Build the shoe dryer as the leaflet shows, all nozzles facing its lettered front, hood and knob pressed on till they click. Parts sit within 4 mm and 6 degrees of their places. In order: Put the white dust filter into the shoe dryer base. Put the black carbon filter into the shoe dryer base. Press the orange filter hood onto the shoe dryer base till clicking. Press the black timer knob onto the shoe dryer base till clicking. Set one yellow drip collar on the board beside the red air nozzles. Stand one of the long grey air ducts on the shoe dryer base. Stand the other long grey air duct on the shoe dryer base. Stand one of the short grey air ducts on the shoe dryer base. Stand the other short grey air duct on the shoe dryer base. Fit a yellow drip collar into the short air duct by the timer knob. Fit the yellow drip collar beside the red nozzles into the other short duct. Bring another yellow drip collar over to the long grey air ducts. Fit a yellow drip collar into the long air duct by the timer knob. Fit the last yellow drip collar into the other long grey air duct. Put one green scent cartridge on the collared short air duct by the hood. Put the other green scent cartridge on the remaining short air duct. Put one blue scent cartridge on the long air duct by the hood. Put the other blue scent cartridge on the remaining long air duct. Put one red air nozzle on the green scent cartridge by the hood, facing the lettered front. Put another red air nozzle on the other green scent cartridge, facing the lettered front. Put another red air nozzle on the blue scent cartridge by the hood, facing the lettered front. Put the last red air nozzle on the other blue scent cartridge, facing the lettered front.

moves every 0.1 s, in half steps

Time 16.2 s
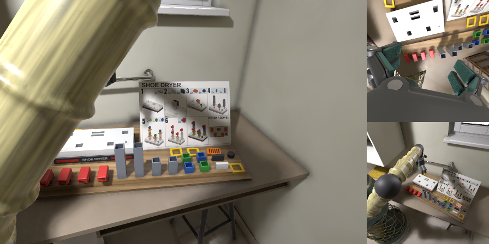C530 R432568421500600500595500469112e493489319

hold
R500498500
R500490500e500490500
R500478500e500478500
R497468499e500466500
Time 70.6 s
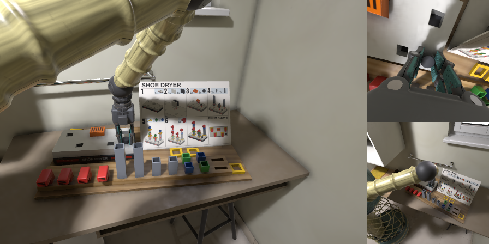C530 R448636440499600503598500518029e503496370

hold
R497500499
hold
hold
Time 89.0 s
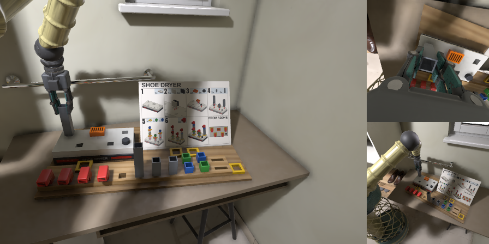C530 R386610449500600501598500518031e455474387

R499502498
hold
hold
R500500500
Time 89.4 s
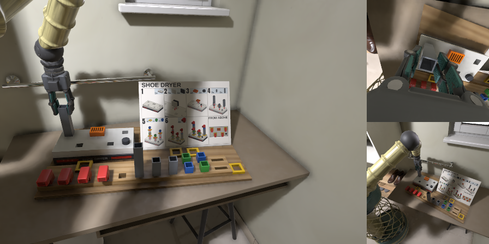C530 R386611449499600501598500518040e454474387

hold
hold
hold
R500484500e507496496
R500466500e514488488
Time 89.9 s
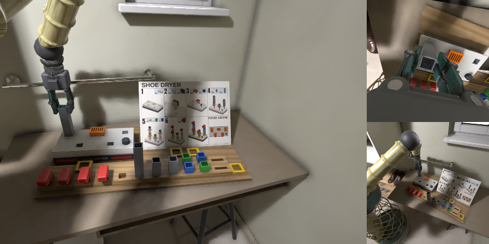C530 R386608449500600501598500518040e455474387

R502450499
R503438498500500500504
R512424492e525460466
R524416486e539456457
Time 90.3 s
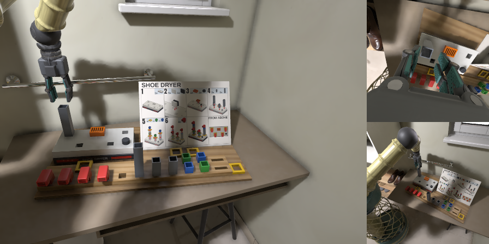C530 R388594448500600502598500519044e459467381

R548420475e554454447
R566432463e563458440
R579452456e571468438
R587472454e573476436
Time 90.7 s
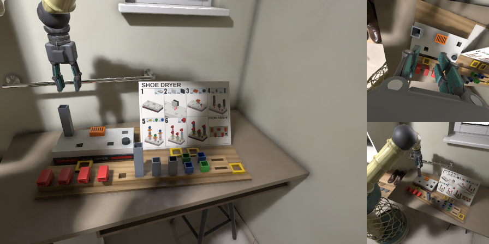C530 R401581441499600502598500519044e472457368

R592486450e572484439
R595492451e573488436
R593496449e570494436
R593496449e569496434
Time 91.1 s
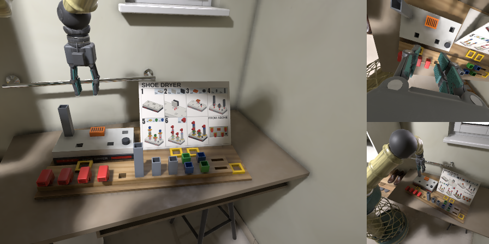C530 R424579429499600502598500519044e488455354

R595496451e568498433
R592496450e566502429
R592498450497500499500e565506428
R592498450e561508425
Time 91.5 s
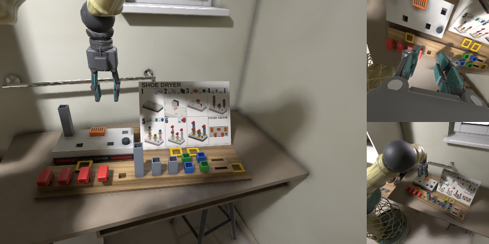C530 R442578419499600501598501519044e504455338

R592508450e558514429
R589522452e556520436
R580544458e548528453
R566566465e536534475
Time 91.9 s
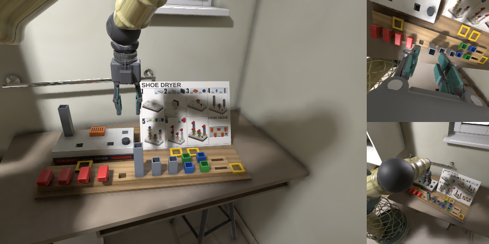C530 R463585408499600501598501519044e516460323

R543584478e522536507
R524592489e511536531
R508586494e500530543
R502572499e496524541
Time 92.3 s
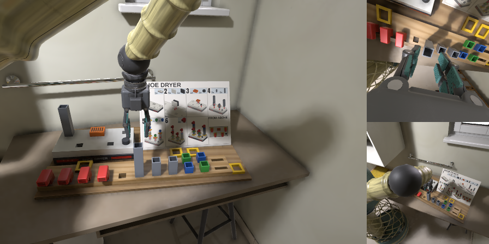C530 R468602406499600501598501519044e520468328

R500552500e495518532
R498534501e499514520
R497518499e499510513
R497508499e499504506
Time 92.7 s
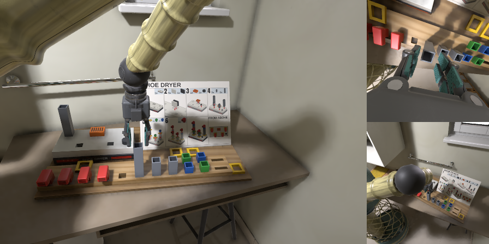C530 R468611406499600501598500519044e519471333

Re499502503
hold
R500500500
hold
R500502500
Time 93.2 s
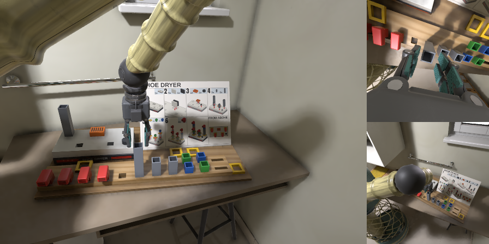C530 R468611406499600501598500519044e519471333

R498512501
R498526501
R500534500
R500534500e497518521
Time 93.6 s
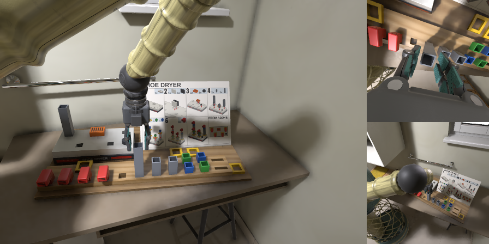C530 R468616406499600501598500519044e519473337

R500528500e500516514
R500520500e499510510
Re499504506
R497502499
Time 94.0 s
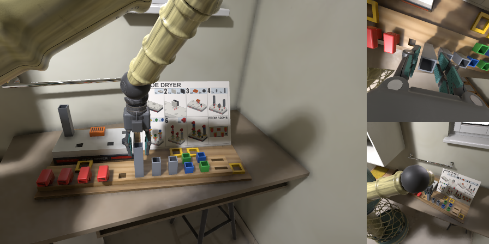C530 R468621406499600501598500518044e518476339

hold
R499500498502500499482
hold
hold
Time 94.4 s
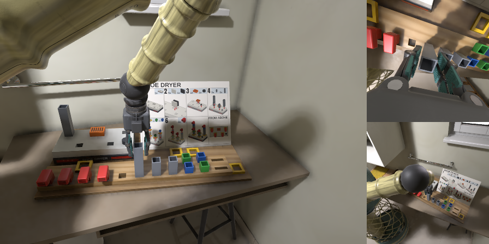C530 R468621406500600502598500519031e518475339

hold
hold
R500498500500500500492
hold
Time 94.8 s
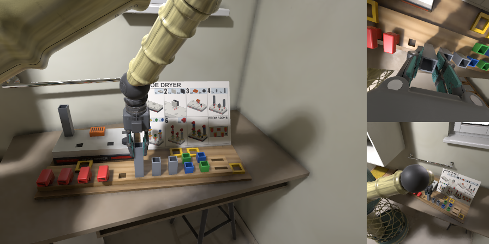C530 R468621406500600501598500519031e518475339

hold
R498500501
hold
hold
R500486500
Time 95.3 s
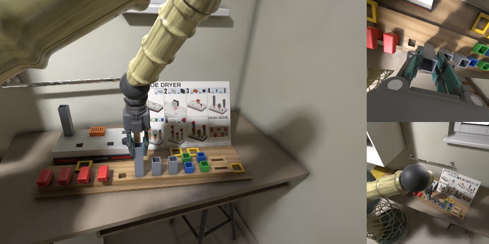C530 R468621406500600501598500518031e518475339

R500472500
R497460499e506486477
R497452499e507484471
R496436508e500472468
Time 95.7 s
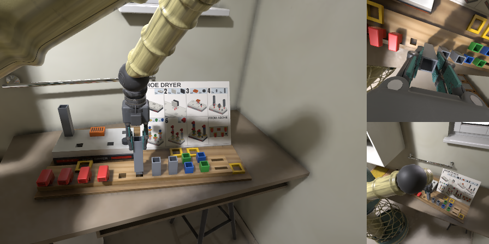C530 R468613406500600502598500519031e519472335

R492422520e495470472
R481418539e486472490
R471428558e473480518
R463448578e464488543
